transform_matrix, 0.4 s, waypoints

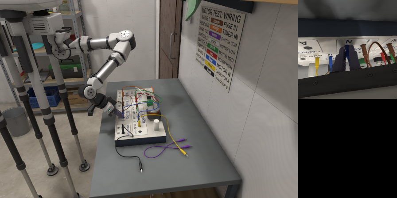R 538 -279 65, 61 21 -76, -34 94 -2, 10. Base. Camera 595 -1120 636, 9 86 -50, 99 -11 -1
matrix: -0.713 -0.344 0.611 0.538 -0.272 0.939 0.211 -0.279 -0.646 -0.016 -0.763 0.065; gripper: 0.010
base: 0.000 0.000 0.000

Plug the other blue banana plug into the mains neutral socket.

matrix: -0.714 -0.344 0.610 0.538 -0.272 0.939 0.210 -0.279 -0.645 -0.016 -0.764 0.066; gripper: 0.020
